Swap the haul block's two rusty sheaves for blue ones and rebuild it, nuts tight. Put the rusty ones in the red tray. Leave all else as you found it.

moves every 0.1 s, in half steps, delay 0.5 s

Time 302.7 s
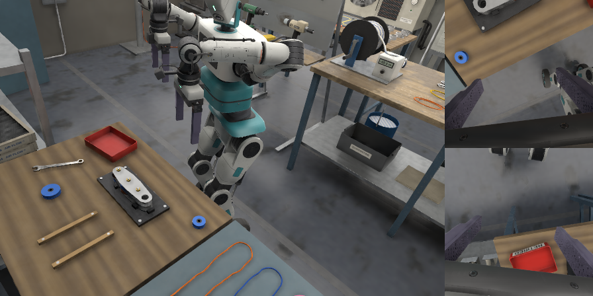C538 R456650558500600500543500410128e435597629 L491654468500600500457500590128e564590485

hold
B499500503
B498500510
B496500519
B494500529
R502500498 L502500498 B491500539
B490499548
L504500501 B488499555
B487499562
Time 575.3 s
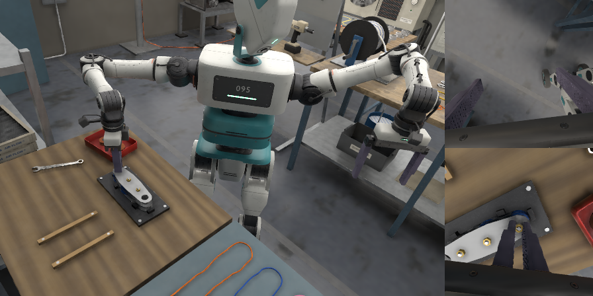C538 R433697462499600500515500599012e400636529 L634654425500600500401500511128e659589496

hold
hold
R500500500500500500500
hold
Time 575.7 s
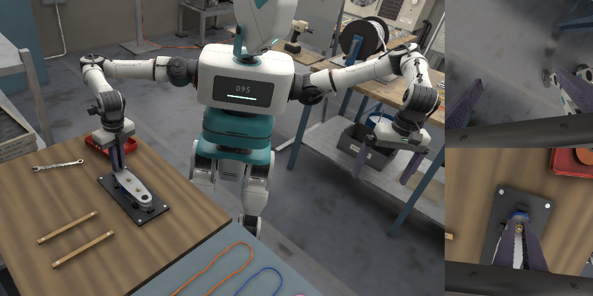C538 R433697462500600500574500567012e400636529 L634654425500600500401500511128e659589496

hold
R500500500500474500500
R498500500500444500500
R498500500500418500500
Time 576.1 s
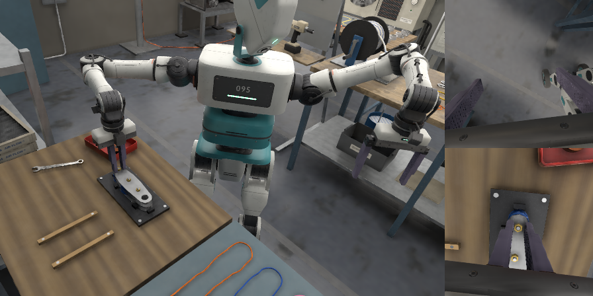C538 R434697462500600500575500566019e400636529 L634654425500600500401500511128e659589496

R500500500500400500500
R500500500500392500500
R500500500500390502500
R500500500500390502500
R500500500500390500500
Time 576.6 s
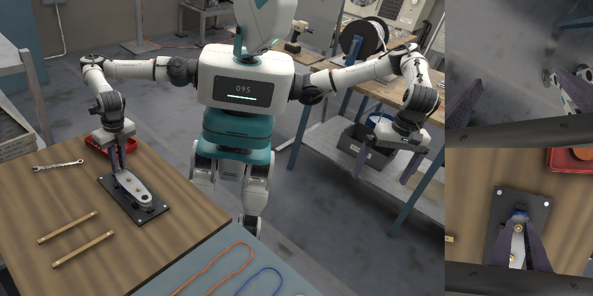C538 R433697462500600500546500589019e400636529 L634654425500600500401500511128e659589496

R500500500500390500500
R500500500500390500500
R500500500500390500500
R500500498500390500500
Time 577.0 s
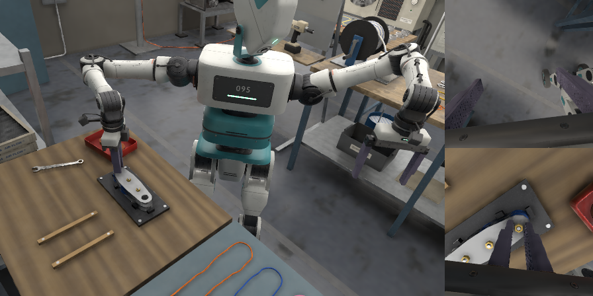C538 R433697462500600500466500594019e400636529 L634654425500600500401500511128e659589496

R500500500500390500500
R500500500500392500500
R500500500500392500500
R500500500500390500500
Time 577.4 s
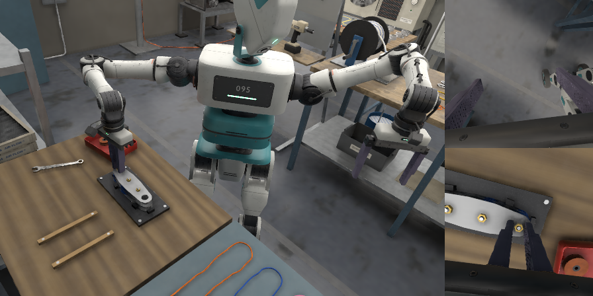C538 R433697462500600500407500538019e400637529 L634654425500600500401500511128e659589496

R500500500500390500500
R500500500500390500500
R500500500500390500500
R500500500500390500500
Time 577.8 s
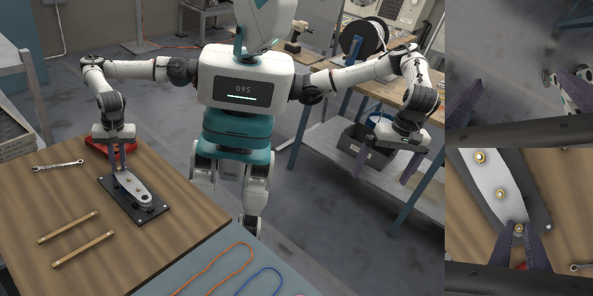C538 R434697462500600500406500467019e400637529 L634654425500600500401500511128e659589496

R500500500500390500500
R500500500500390500500
R500500500500390500500
R500500500500390500500
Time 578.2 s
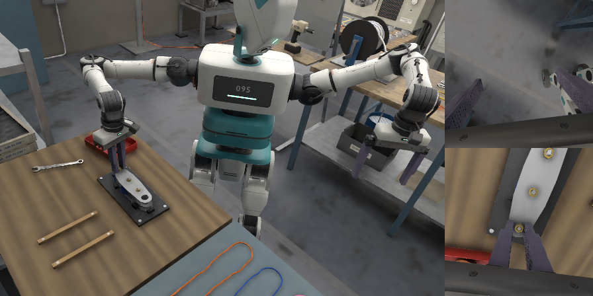C538 R434697462500600500471500404019e400637529 L634654425500600500401500511128e659589496

R500500500500390502500
R500500500500398502481
R500500500500440500500
R500500500500488500500
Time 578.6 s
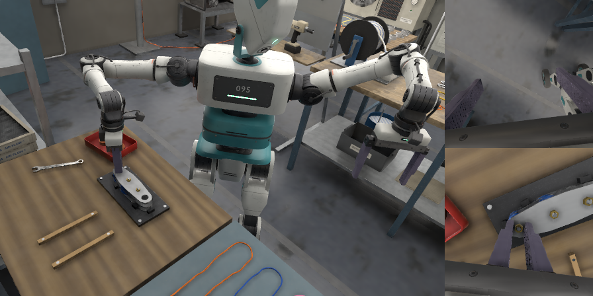C538 R434697462500600500542500409019e400636529 L634654425500600500401500511128e659589496

R500500500500524500500
R500500500500548500500
R500500500500576500500
R500500500500598500500
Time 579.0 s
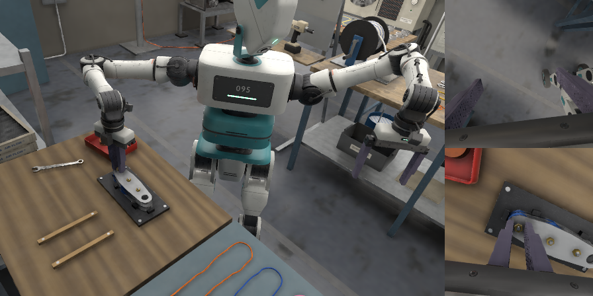C538 R434697462500600500594500465019e400637529 L634654425500600500401500511128e659589496

R500500500500608498500
R500500500500610498500
R500500500500610500500
R500500500500610500500
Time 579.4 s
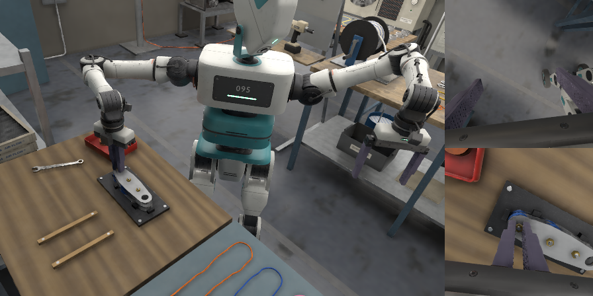C538 R433697462500600500582500443012e400637529 L634654425500600500401500511128e659589496

R500500500500610500500e498494502
R500500500500610500500
R500500500500610500500
R500500500500610500500
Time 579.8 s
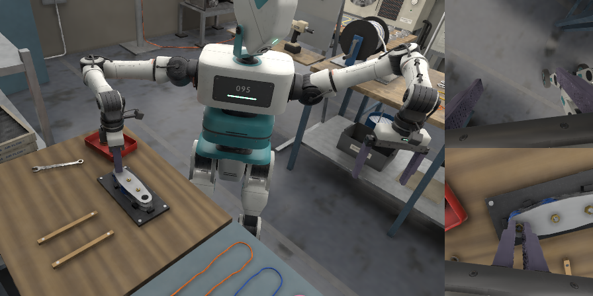C538 R433697462500600500515500401012e400637529 L634654425500600500401500511128e659589496

R500500500500610500500
R500500500500610500500
R500500500500610500500
R500500500500608500500
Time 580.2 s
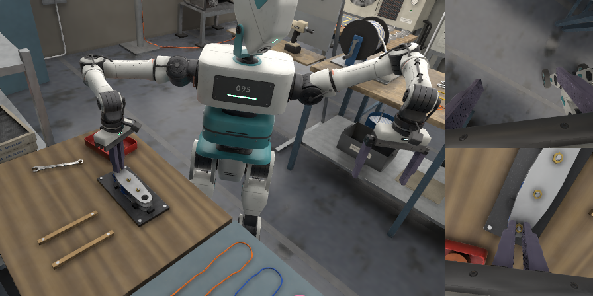C538 R433697462500600500429500430012e400636529 L634654425500600500401500511128e659589496

R502500500500608500500
R502500500498610500500
R502500500498610500500
R500500500500610498500
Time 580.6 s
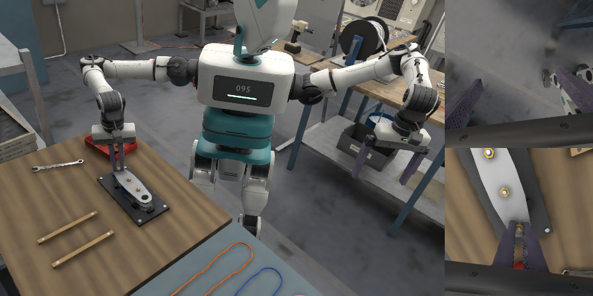C538 R433697462500600500400500495012e400637528 L634654425500600500401500511128e659589496

R500500500500610498500
R502500500500610500500
R502500500500610500500
R502500500500610498500
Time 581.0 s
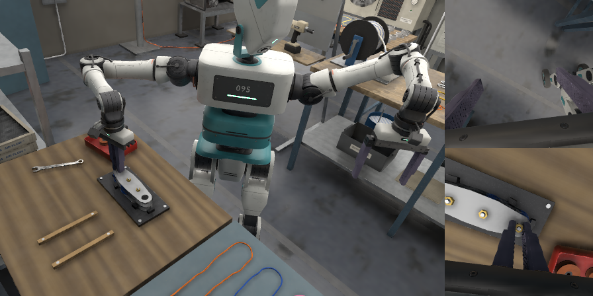C538 R433697462500600500437500577012e400636529 L634654425500600500401500511128e659589496

R502500500500610498500
R502500500500602500510
R502500500500564500507
R500500500500522498500
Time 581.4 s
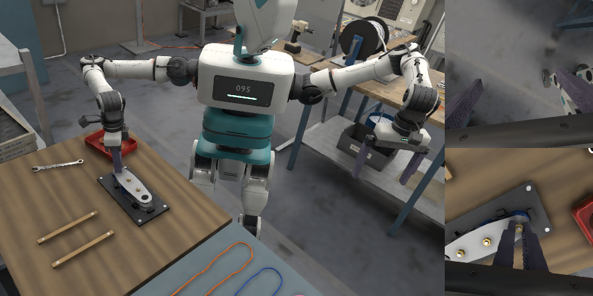C538 R433697462500600500504500600012e400637529 L634654425500600500401500511128e659589496

hold
hold
R500500500500500500500
hold
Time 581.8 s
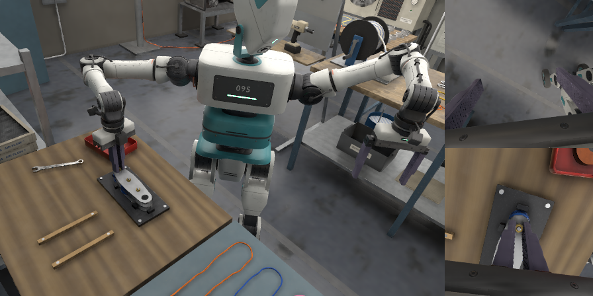C538 R433697462499600500574501567012e400637529 L634654425500600500401500511128e659589496

hold
R500500500500474500500
R500500500500444500500
R500500500500418500500
R500500500500400500500
R500500500500392500500
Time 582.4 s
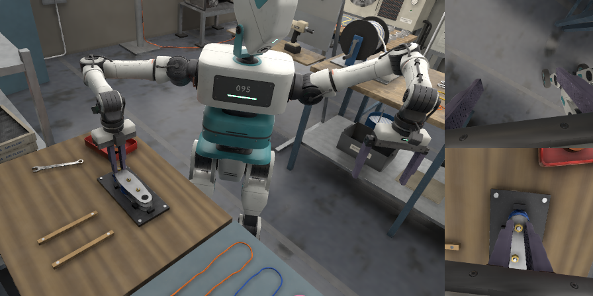C538 R434697462500600500575500566019e400637529 L634654425500600500401500511128e659589496

R500500500500392502500
R500500500500390502500
R500500500500390500500
R500500500500390500500
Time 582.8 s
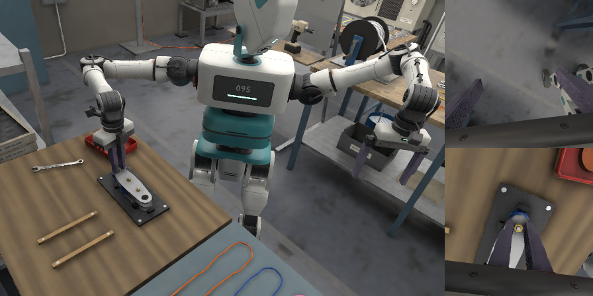C538 R434697462500600500537500593019e400637529 L634654425500600500401500511128e659589496

R500500500500390500500
R500500500500390500500
R500500500500390500500
R500500500500390500500e498492502
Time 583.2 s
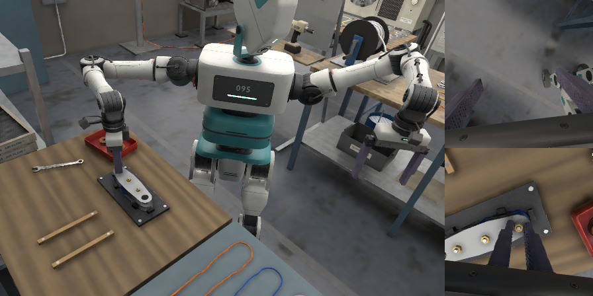C538 R434697462500600500456500590019e400637528 L634654425500600500401500511128e659589496

R500500500500390500500
R500500500500390500500
R500500500500390500500
R498500500500390500500
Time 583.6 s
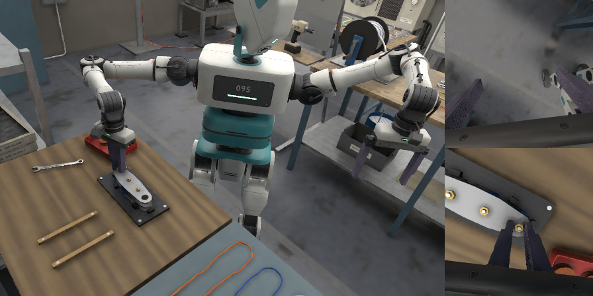C538 R434697462500600500404500528019e400637529 L634654425500600500401500511128e659589496

R500500500500392500500
R500500500500392500500
R500500500500390500500
R500500500500390500500
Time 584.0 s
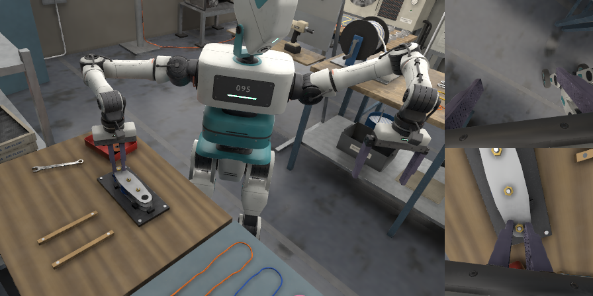C538 R434697462500600500421500439019e400636529 L634654425500600500401500511128e659589496

R500500500500390500500
R500500500500390500500
R500500500500390502500
R500500500500390502500
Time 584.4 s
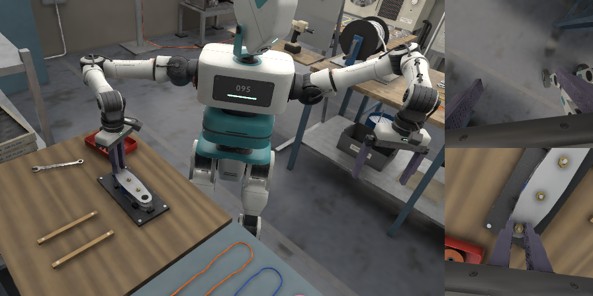C538 R434697462500600500491500400019e400636529 L634654425500600500401500511128e659589496

R500500500500398500481
R500500500500440500500
R500500500500488500500
R500500500500522500500
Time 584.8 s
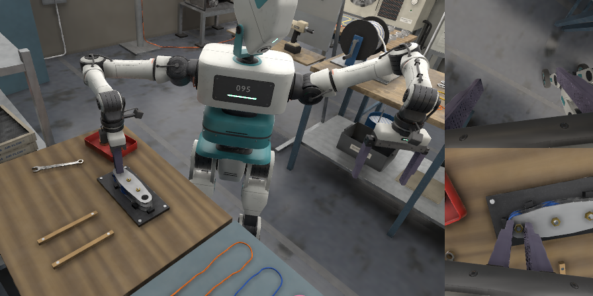C538 R434697462500600500560500420019e400636529 L634654425500600500401500511128e659589496

R500500500500548500500
R500500500500576500500
R500500500500598500500
R500500500500608500500
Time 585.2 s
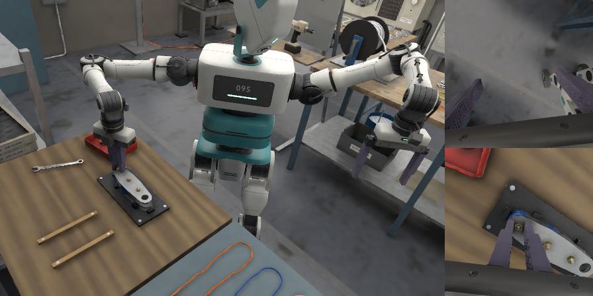C538 R433697462500600500593500465012e400636529 L634654425500600500401500511128e659589496

R500500500500610498500
R500500500500610498500
R500500500500610500500
R500500500500610500500
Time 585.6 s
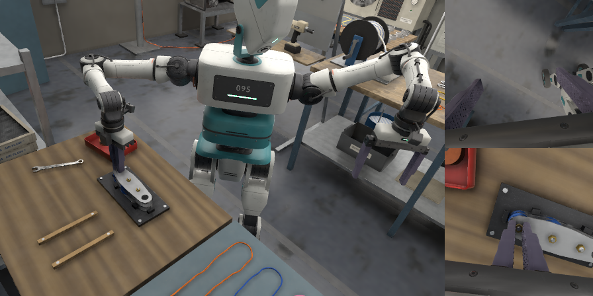C538 R434697462500600500570500428012e400636529 L634654425500600500401500511128e659589496

R500500500500610500500
R500500500500610500500
R500500500500610498500
R500500502500610498500
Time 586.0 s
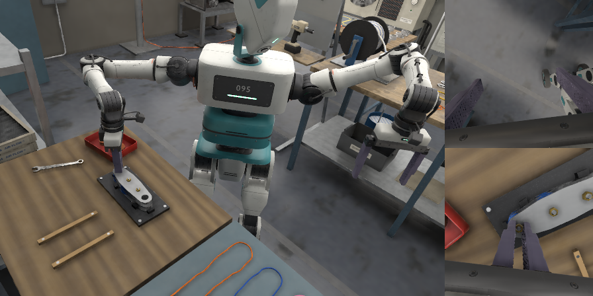C538 R434697462500600500484500401012e400637529 L634654425500600500401500511128e659589496

R500500502500610500500
R500500502500610500500
R500500502500610500500
R502500502500610500500
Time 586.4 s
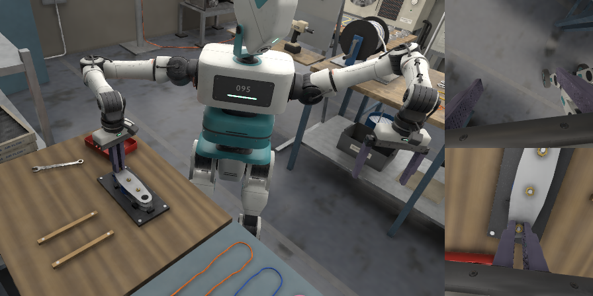C538 R434697462500600500422500437012e400637529 L634654425500600500401500511128e659589496

R502500502500610500500
R502500500500610498500e498496498
R502500500500610498500
R502500500500610498500
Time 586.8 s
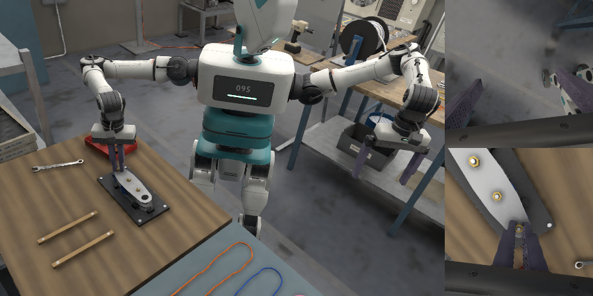C538 R433697462500600500401500516012e400637529 L634654425500600500401500511128e659589496

R502500500500608498500
R502500500500610500500
R502500500500610500500
R502500500500610498500
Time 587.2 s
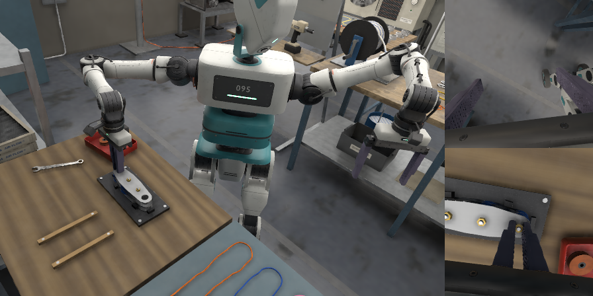C538 R433697462500600500445500584012e400636529 L634654425500600500401500511128e659589496

R502500500500602498510
R502500500500564500507
hold
hold
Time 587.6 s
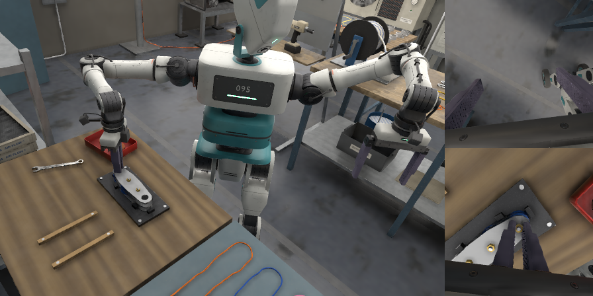C538 R433697462499600500535500594012e400637529 L634654425500600500401500511128e659589496

hold
hold
hold
hold
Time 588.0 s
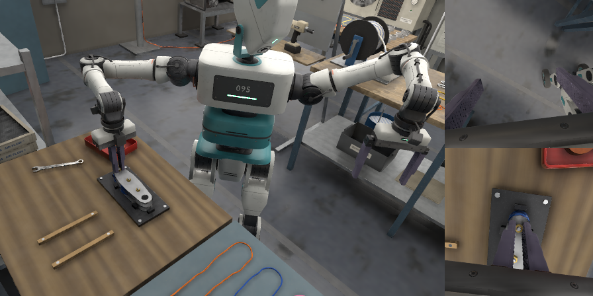C538 R434697462499600500575500566019e400637529 L634654425500600500401500511128e659589496

hold
R500500500500490500500
R500500500500450500500
R500500500500410500500
R500500500500394500500
R498500500500392500500
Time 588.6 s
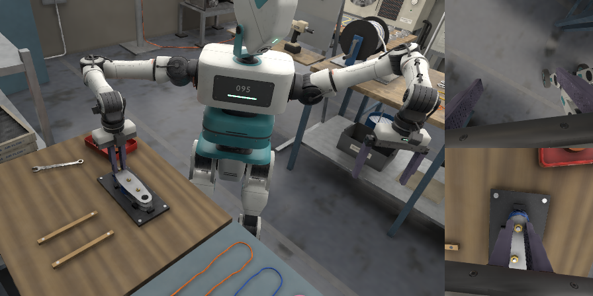C538 R434697462500600500574500567019e400637529 L634654425500600500401500511128e659589496

R498500500500390500500
R500500500500390500500
R500500500500390500500
R500500500500390500500
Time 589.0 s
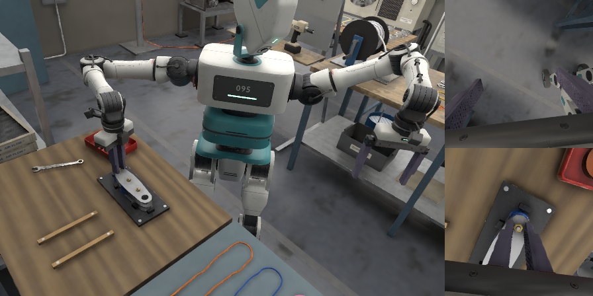C538 R434697462500600500518500598019e400637529 L634654425500600500401500511128e659589496

R500500500500390500500
R502500500500390500500
R500500500500390500500
R500500500498390500500
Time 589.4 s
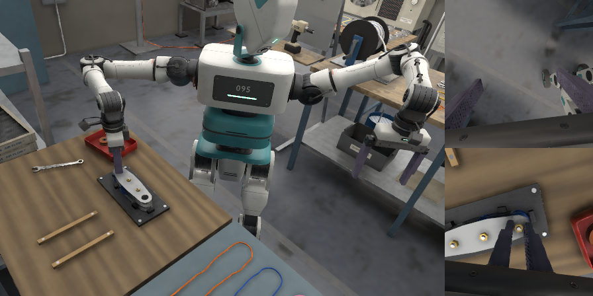C538 R433697462500600500448500585019e400637529 L634654425500600500401500511128e659589496

R500500500498390500500
R500500500500390500500
R500500500500390500500
R500500500500390500500
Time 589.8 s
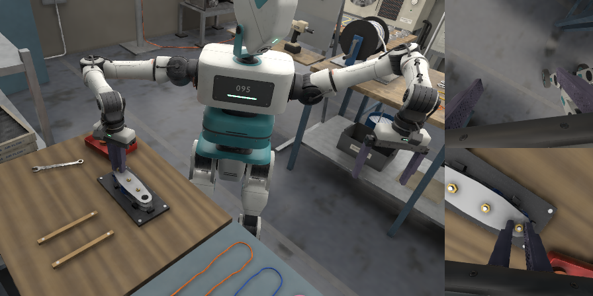C538 R434697462500600500402500519019e400637528 L634654425500600500401500511128e659589496

R500500500500390502500
R500500500500390502500
R500500500500390500500e498494498
R500500500502398500500
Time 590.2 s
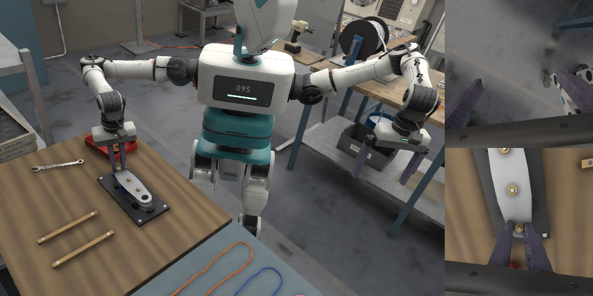C538 R434697462500600500420500440019e400637529 L634654425500600500401500511128e659589496

R498500500500438500500
R500500500500478500500
hold
R500500500500500500481
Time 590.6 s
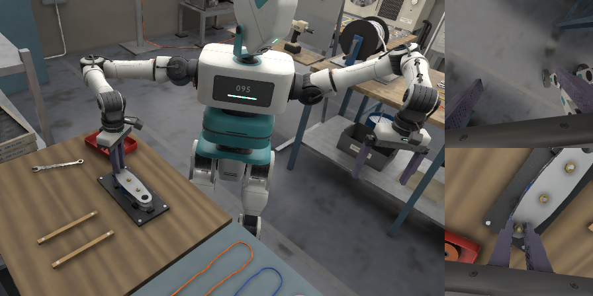C538 R434697462500600500491500400019e400636529 L634654425500600500401500511128e659589496

hold
hold
hold
hold
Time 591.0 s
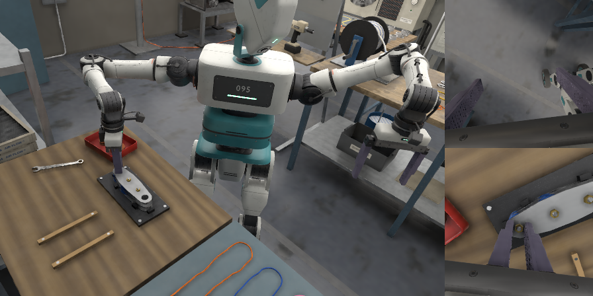C538 R434697462500600500520500402019e400636529 L634654425500600500401500511128e659589496

hold
R500500500500502500500
R500500500500510500500
R500500500500524500500
R500500500500558500500
R500500500500592500500
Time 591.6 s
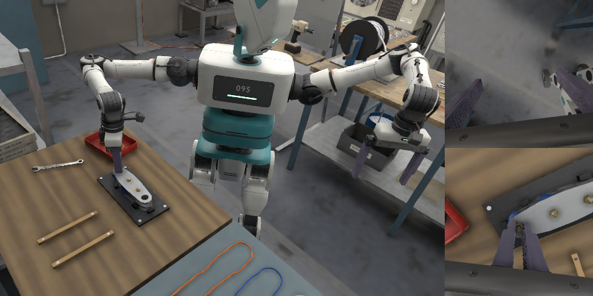C538 R434697462500600500520500402012e400636529 L634654425500600500401500511128e659589496

R500500500500608500500
R500500500500610500500
R500500500500610500500
R500500500500610500500
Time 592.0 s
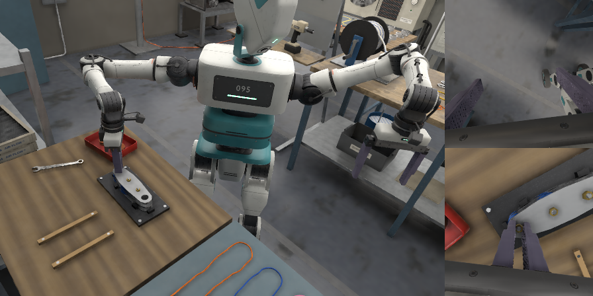C538 R434697462500600500505500400012e400636529 L634654425500600500401500511128e659589496

R500500502500610500500
R500500502500610500500
R500500502500610500500
R502500500500610500500
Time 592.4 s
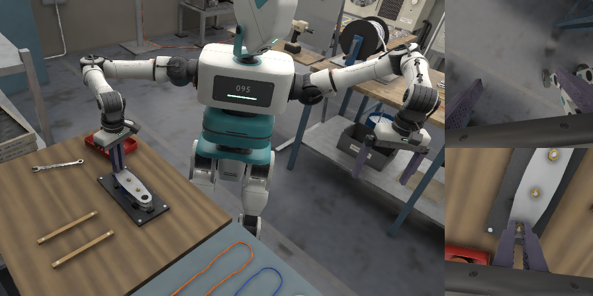C538 R434697462500600500431500427012e400637529 L634654425500600500401500511128e659589496

R502500500500610500500
R502500500498608498500
R502500500498608498500
R502500500500610500500
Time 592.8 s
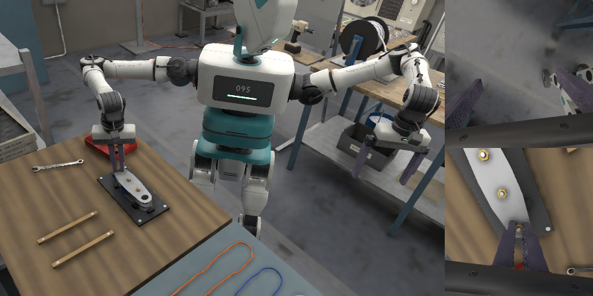C538 R433697462500600500400500502012e400637529 L634654425500600500401500511128e659589496

R502500500500610500500
R502500500500602498511
R502500500500564498500
R500500500500524500500
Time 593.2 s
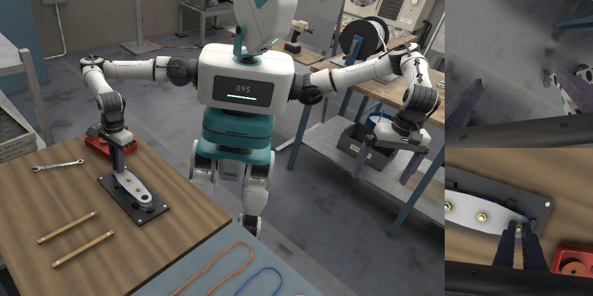C538 R433697462500600500442500581012e400637529 L634654425500600500401500511128e659589496

hold
hold
hold
hold
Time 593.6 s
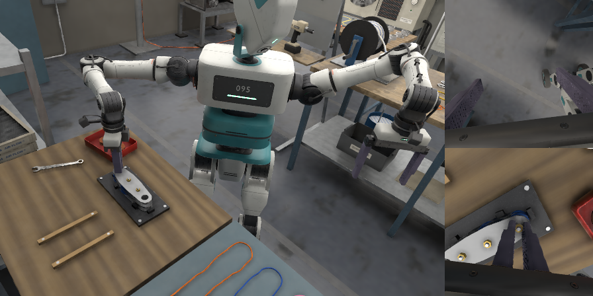C538 R434697462500600500506500600013e400637529 L634654425500600500401500511128e659589496

hold
R500488500e500514498 Le496510501
R498476502
R481470504500494500500
R460472508500486500509
R435492515500484500500
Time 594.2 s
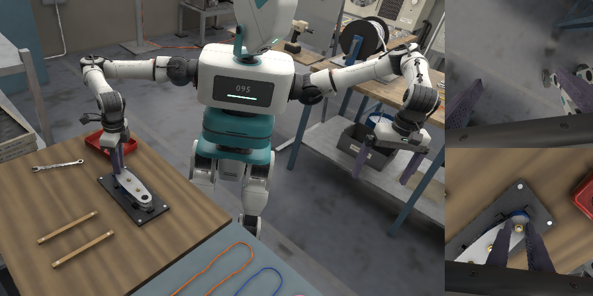C538 R434697462500600500508500600023e400637529 L634654425500600500401500511128e659589496

R416508519500484500500
R410514522500484500500
R408514521500484500500
R408514521500482502500
